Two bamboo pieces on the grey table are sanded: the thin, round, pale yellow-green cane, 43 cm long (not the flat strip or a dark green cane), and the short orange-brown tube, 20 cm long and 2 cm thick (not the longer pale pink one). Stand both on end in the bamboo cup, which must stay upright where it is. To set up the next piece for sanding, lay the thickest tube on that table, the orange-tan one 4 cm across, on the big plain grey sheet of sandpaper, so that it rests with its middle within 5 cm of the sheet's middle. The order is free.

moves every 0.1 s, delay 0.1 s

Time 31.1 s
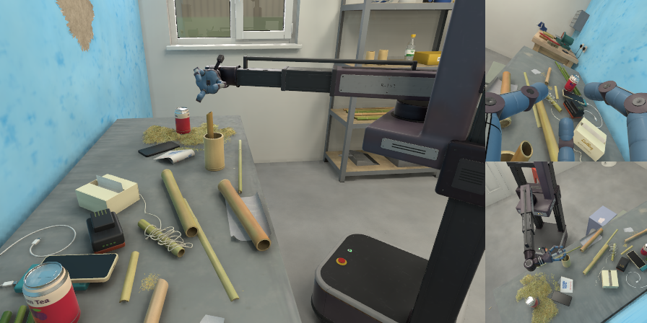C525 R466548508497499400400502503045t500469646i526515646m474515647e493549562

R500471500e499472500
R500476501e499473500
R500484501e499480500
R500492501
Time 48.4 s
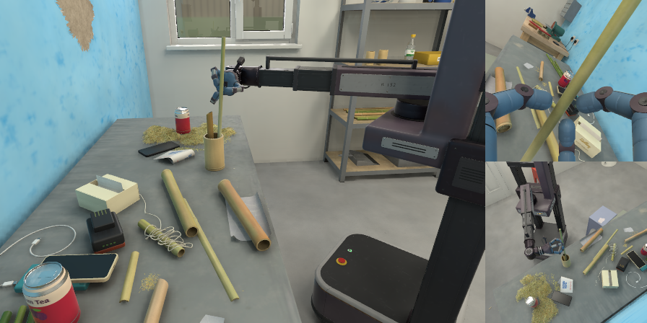C525 R479551501484501401402493516037t500472634i522513632m478513632e513550555

Ri501501500
Rt500501499
hold
R500500501
R501500508
R503500518t500498499i501501500m498501499
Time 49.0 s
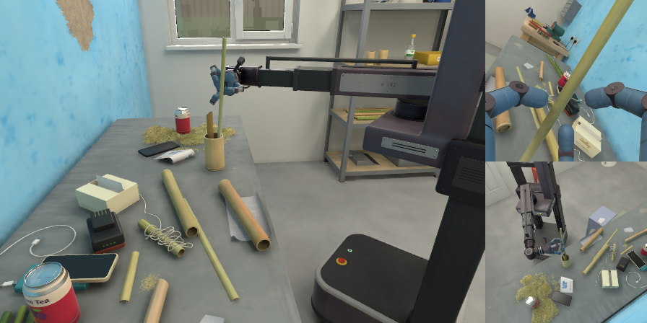C525 R479551501484501401402493516042t500471633i525515632m475514633e514550556

R506500534t500494503i506503505m494504505
R509500549t500491507i508504507m492504507
R510500560i506503506
R511500563
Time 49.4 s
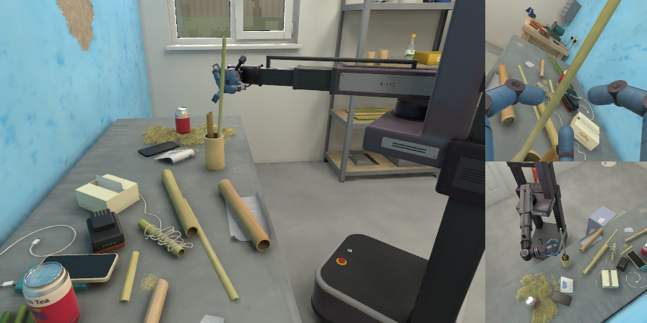C525 R481551514484501401402493516057t500464638i531518638m468518638e515550569

R510500558t500496503
R509500549t500499500
R507500536t500501499
R504500525
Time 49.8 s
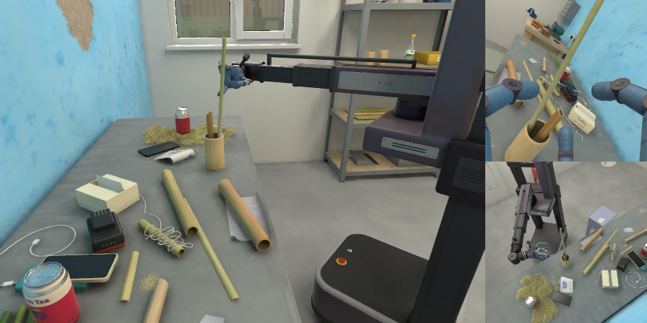C525 R484551534484501401402493516061t500461641i533519640m467519640e517550584

R502500513
hold
hold
hold
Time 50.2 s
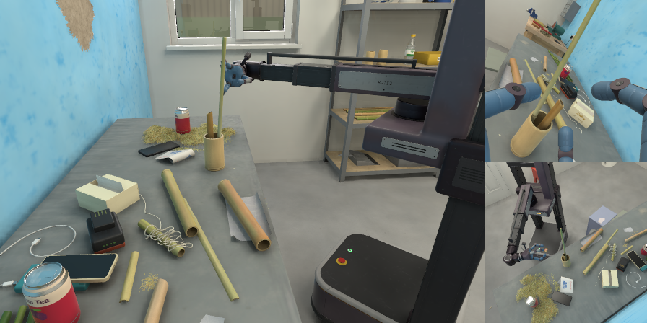C525 R485551538484502401402493516060t500462640i533519640m467519640e517550587

hold
hold
hold
hold
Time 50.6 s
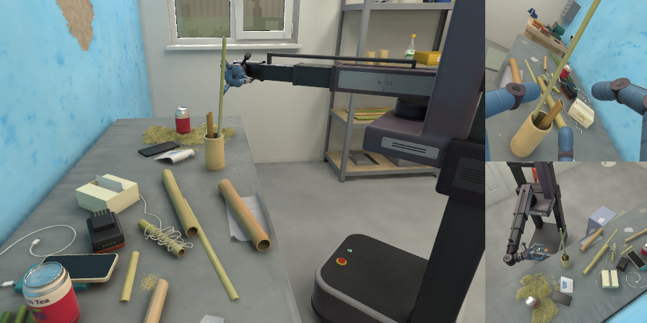C525 R485551538484502401402493516060t500462640i533519640m467519640e517550587

hold
hold
hold
hold
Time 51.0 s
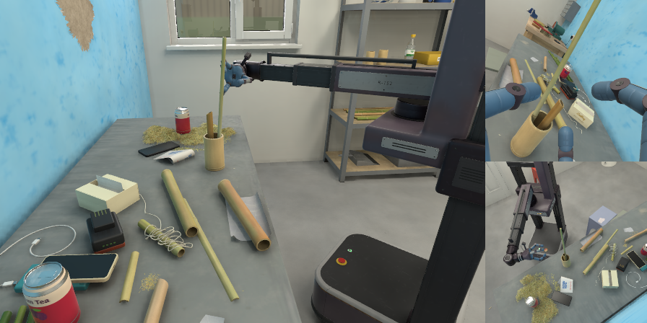C525 R485551538484502401402493516060t500462640i533519640m467519640e517550587

done
